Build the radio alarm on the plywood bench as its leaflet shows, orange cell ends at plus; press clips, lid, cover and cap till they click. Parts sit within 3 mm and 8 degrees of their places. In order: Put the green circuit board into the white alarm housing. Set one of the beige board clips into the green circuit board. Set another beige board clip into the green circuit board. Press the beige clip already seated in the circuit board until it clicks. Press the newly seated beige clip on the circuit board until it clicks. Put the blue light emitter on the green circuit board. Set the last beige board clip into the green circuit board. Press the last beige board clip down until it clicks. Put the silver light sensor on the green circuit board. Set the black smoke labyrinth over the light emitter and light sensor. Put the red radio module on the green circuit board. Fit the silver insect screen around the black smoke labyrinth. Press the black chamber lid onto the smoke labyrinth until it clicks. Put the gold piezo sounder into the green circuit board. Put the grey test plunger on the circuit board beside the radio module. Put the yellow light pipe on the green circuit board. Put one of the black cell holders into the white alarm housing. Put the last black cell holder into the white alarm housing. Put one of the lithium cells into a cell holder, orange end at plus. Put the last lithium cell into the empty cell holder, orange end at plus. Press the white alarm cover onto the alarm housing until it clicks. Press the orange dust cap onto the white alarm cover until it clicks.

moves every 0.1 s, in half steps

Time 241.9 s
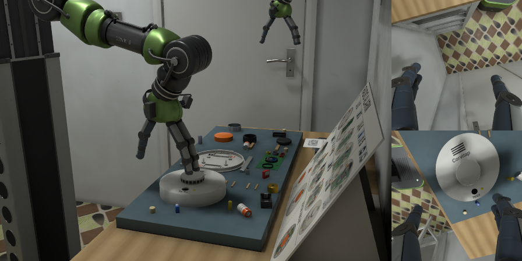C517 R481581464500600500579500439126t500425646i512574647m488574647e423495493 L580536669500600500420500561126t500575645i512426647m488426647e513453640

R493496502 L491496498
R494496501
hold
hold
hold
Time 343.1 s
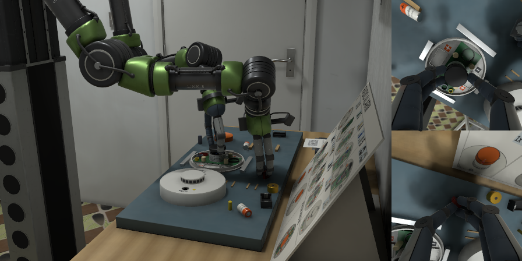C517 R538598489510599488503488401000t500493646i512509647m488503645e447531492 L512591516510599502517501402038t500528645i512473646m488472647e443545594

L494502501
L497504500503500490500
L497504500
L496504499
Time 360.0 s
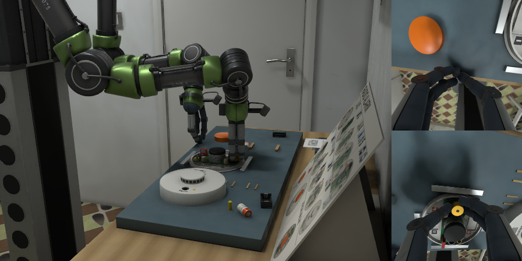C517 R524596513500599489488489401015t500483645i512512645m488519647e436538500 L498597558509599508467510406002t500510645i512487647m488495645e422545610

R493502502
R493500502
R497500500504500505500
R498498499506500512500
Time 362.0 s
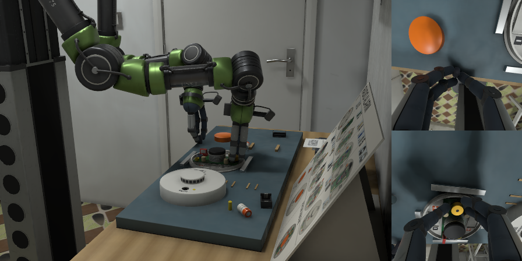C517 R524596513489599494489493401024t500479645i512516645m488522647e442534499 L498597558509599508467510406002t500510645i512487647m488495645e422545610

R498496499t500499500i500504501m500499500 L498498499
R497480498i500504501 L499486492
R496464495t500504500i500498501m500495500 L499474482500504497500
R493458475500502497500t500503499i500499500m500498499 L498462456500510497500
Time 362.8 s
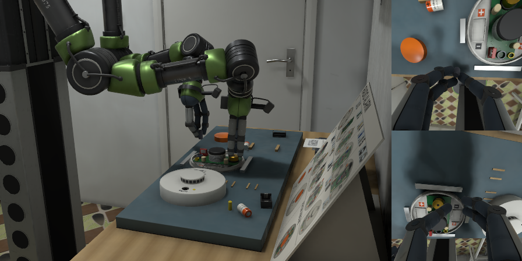C517 R522589500493600493486492401016t500483645i512517646m488517646e438536496 L499588542511599507455511411001t500510645i512487647m488495645e431546606

R472494363496510489500t500501500i500499500m500499500 L495472369498532499500
R472500360496510489500t500499500i500501500m500501500 L495492379498528499500
R472502360494510488500t500499500i500500501m500500501 L495512399498524499500
R472508360493510490500i500500501m500500501 L496528432498516499500
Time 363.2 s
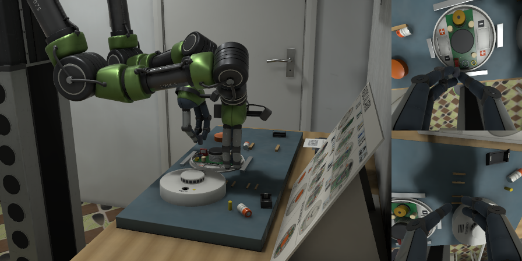C517 R519589478499600492480492402017t500483645i512517647m488517647e433538490 L498587524513599505442512419001t500510645i512487647m488495645e441545597

R474510361493510490500t500500501i500499500 L497536460498510499500
R474514364493510490500m500499500 L496530485
R475516369493508490500i500500499
R478518389494508491500
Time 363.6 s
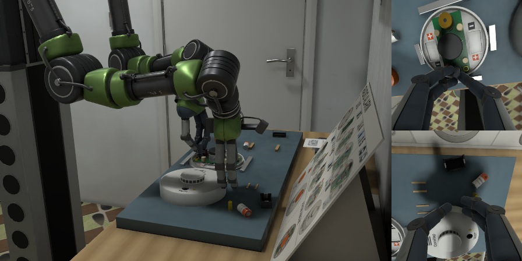C517 R515591457504599488475490404017t500483646i512516646m488516647e431538485 L498592521513599504440511421001t500510645i512487647m488495645e443545595

R483518413495506494500 L499502502
R488514446
R495508474497502498500
hold
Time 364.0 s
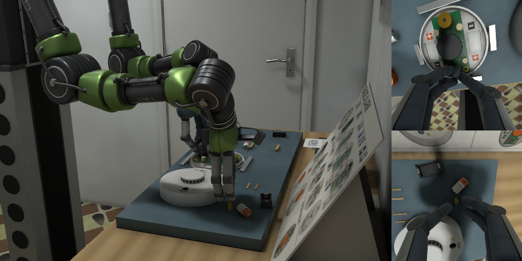C517 R514594448506599487472489405017t500483646i512517646m488516647e430538481 L498592521513599504440511421001t500510645i512487647m488495645e442545595

hold
hold
hold
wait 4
R498504503 L499500502502500507500
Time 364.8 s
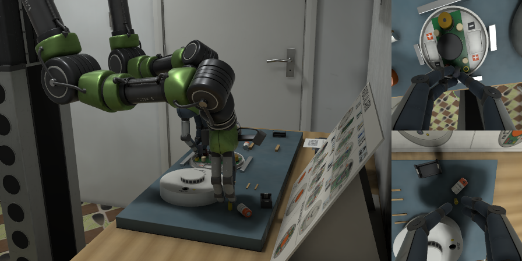C517 R514594448506599486472489405017t500483646i512517646m488516647e430538481 L498592521513599504440511421001t500510645i512487647m488495645e442545595

R495512504 L500500503505500514500
R495520504 L503500502507502520500
R496520502t500505500i500497501m500494500 L503500502508502523500
R496514502t500506500i500496501 L503500502507502520500
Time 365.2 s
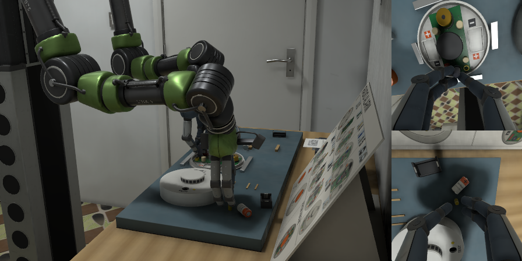C517 R513596448506599486472489405015t500484646i512516646m488515647e430538482 L498592521505600507439509421001t500510645i512487647m488495645e446544592

Ri500495500m500494499 L500500503505500516500
Rt500506499i500494499m500493499 L500500503
Rt500506500i500494500m500494500 L498502503
R499498502t500505500i500495500m500495500 L500502500
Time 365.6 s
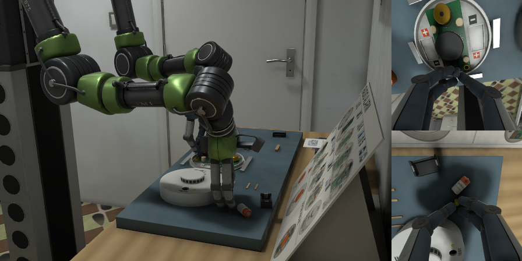C517 R513597448506599486472489405001t500491646i512511647m488507647e429538482 L499593521498600510438506422001t500510646i512487647m488495645e449544590

Rt500501499i500499499m500500499
Rt500503497i500496497m500498498 L503502500
Rt500505497i500495497m500497498 L503500500
L502500501496500492500
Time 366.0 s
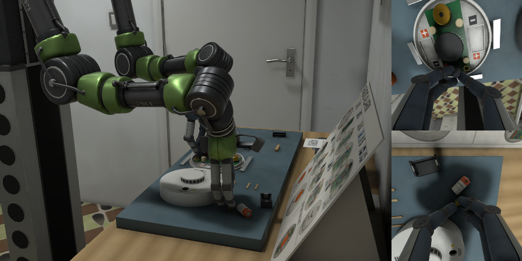C517 R513597448506599486472489405000t500492644i512510646m488505645e429538482 L499593521497600510438506422001t500510645i512487647m488495645e449543589

L496500502493500482500
Ri500495498 L491502506489500474500
L490502507489500472500
L491504506491500478500
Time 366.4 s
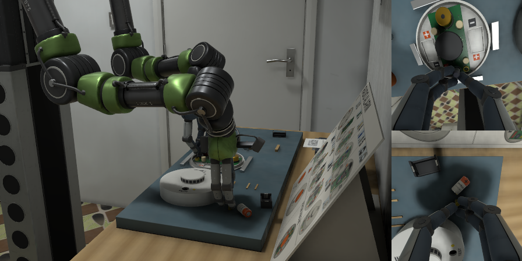C517 R513597448506599486472489405000t500493645i512510646m488504645e429538482 L498593521508600505439509421001t500510645i512487647m488495645e444545593

hold
L496502502
hold
hold
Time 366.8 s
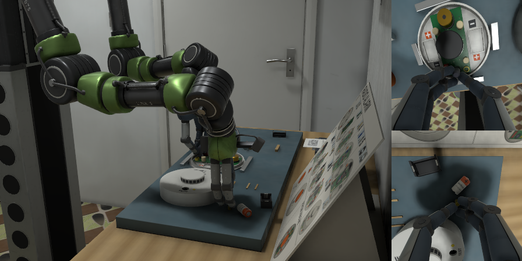C517 R513597448506599486472489405000t500493645i512510646m488504645e429538482 L498594521513599503440511421001t500510646i512487647m488495645e442545596

hold
hold
hold
hold
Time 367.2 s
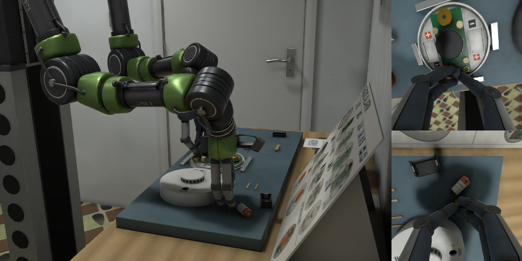C517 R513597448506599486472489405000t500493645i512510646m488504645e429538482 L498594521513599503440511421001t500510646i512487647m488495645e442545596

L498500503
hold
hold
hold
hold
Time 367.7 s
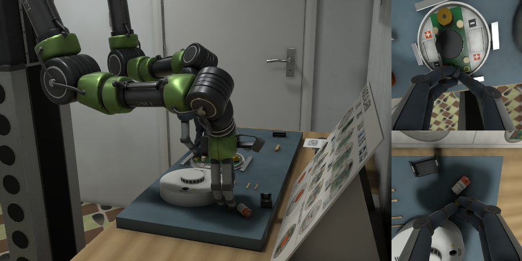C517 R513597448506599486472489405000t500493645i512510646m488504645e429538482 L498594521513599503440511421001t500510646i512487647m488495645e442545596

L499502502
L499504502t500496499i500507498
Lt500499500i500502499
Lt500501500i500499500m500499500
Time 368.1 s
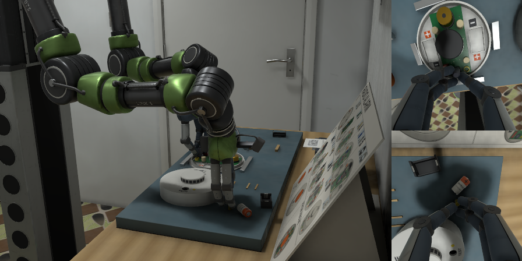C517 R513597448506599486472489405000t500493645i512510646m488504645e429538482 L498594521513599503440511421002t500511646i512487647m488495645e442545596

Lt500502500i500498500m500497500
Lt500503499i500497499m500496500
Lt500503499i500497499m500496500
Li500497500
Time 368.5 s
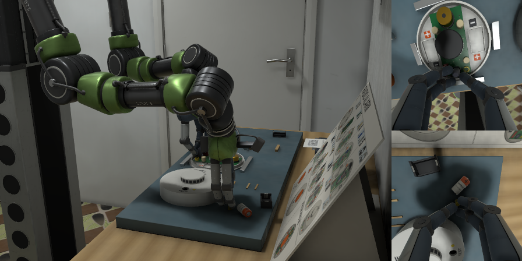C517 R513597448506599486472489405000t500493645i512510646m488504645e429538482 L498595521513599503440511421009t500514645i512484646m488492645e442545596

hold
L499496502500502500500
L502478504500506500500i500498501
L507460508500514500500
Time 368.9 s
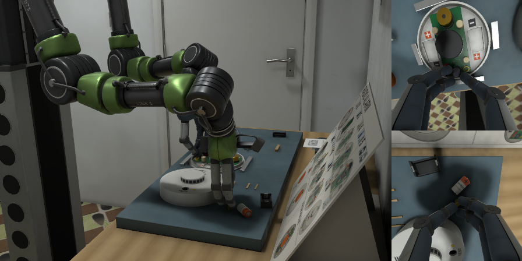C517 R513597448506599486472489405000t500493645i512510646m488504645e429538482 L498593522513599503438511422011t500515645i512483647m488491645e442545596

L520452517500536503500
R498494503 L533456529502558501500t500501501i500502500m500497501
R496478509500498500500 L547466540496572492500i500503500m500496502
R495458521500496500500 L553476546491578478500t500505501i500498500m500491502
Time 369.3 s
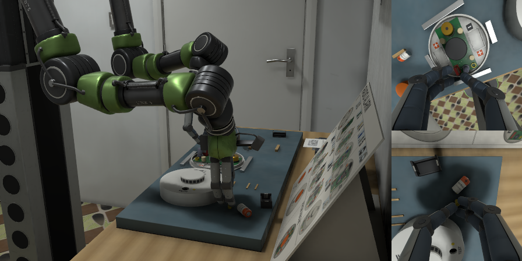C517 R513596449506599486472489405000t500493645i512510646m488504645e429538482 L503587526515599498419511442012t500516646i512484647m488488646e445544594

R486446552500490500500 L555484550486578465500t500513500i500489500m500484501
R477442585500482500500 L552490551486578452500t500517500i500484500m500481501
R467454618500476500500 L547494547491578448500m500486500
R464466633498472499500 L544498545499578444500
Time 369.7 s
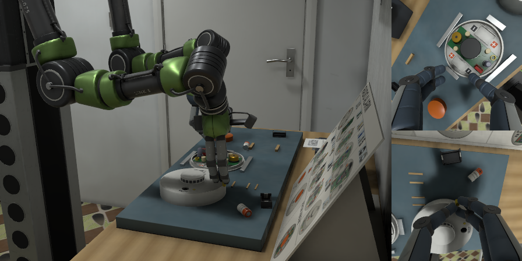C517 R510588461507599487481488402000t500493645i512510646m488504645e425540486 L512585533533592481407529478045t500532646i512470647m488470647e443545597

R462480641500470500500t500503499i500494498 L543498539508578446500
R461490643501470498500 L541500535515580449500
R461498643501468498500 L541500533522582454500
R460506645501470498500 L538502533528582459500
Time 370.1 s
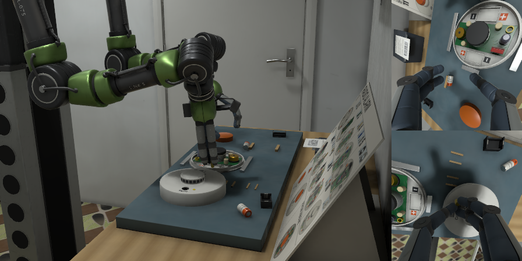C517 R504587483510599488497488401000t500492645i512510646m488503645e417543494 L519585538547583470417553519048t500533646i512468647m488468647e439546600

R460510645501470498500 L536502532535584463500
R461512643501470498500 L535502531538584469500
R462516639501470498500 L536502529543584475500
R465520631501472498500 L539502529547582483500
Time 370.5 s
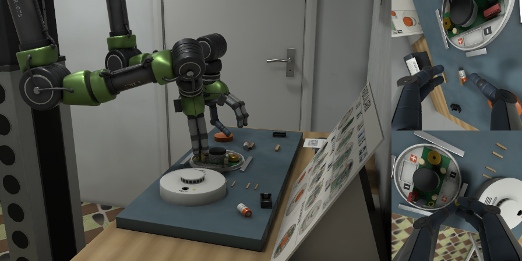C517 R500588502513599489511488401000t500492645i512510646m488503645e410545499 L525586542546581465441558557048t500533646i512468647m488468647e439545600

R473526604503478500500 L542502531550580490500
R481526573503484500500 L543502532552580496500
R487520540 L548502533554578508500
L549504534555578516500
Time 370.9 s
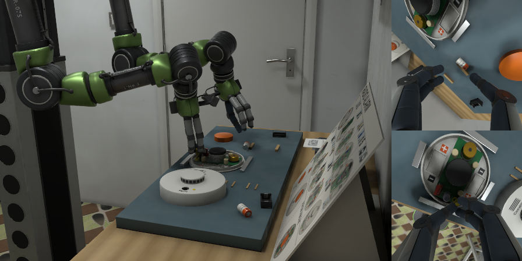C517 R496592516514599491521488403000t500492645i512510646m488503645e406545500 L532587547533590472479536591048t500533646i512468647m488468647e446545596

L557504537553574526500
R498500503 L559506541548574533500
L561506542537578527500
L558506546525584516500
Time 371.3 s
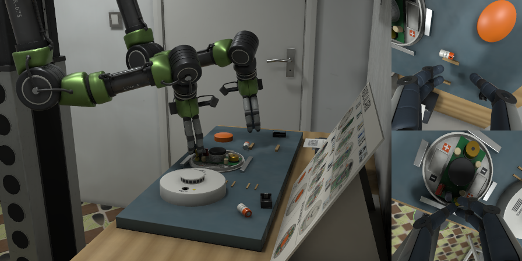C517 R496593517514599492521489403000t500492645i512510646m488503645e406545500 L540588553512598484510514598048t500533646i512468647m488468647e458541589

L555508546514590505500
L554508545505594496500
L552510544500596493500
L552510544498596493500
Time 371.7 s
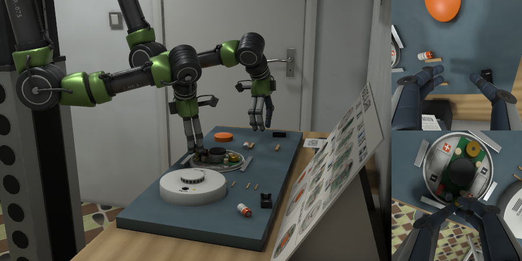C517 R496593517514599492521489403000t500492645i512510646m488503645e406545500 L550590560502599486560510580048t500533646i512468647m488468647e460541591

L555512543498596493500
L556512542495596494500
L556514542495596494500
L555514540493594492500
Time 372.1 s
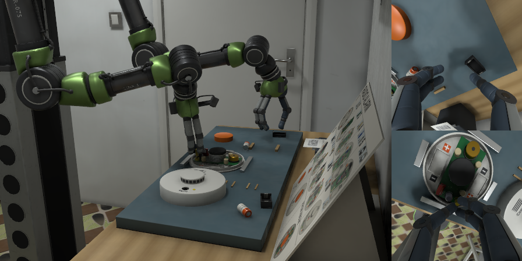C517 R496593517514599492521489403000t500492645i512510646m488503645e406545500 L558592566495599484591511540048t500533646i512468647m488468647e462541594

L548514536495582494500
L539514531494568495500
L525510521495544496500
hold
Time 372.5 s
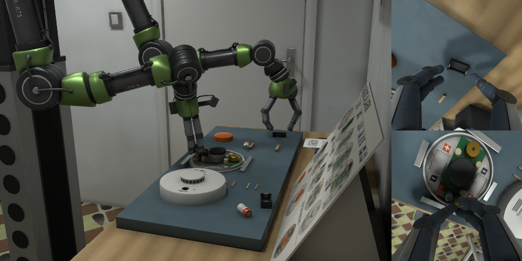C517 R496593517514599492521489403000t500492645i512510646m488503645e406545500 L564594571491598484599510506048t500533646i512468647m488468647e466540597

hold
hold
hold
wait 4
R497500498 L497498498
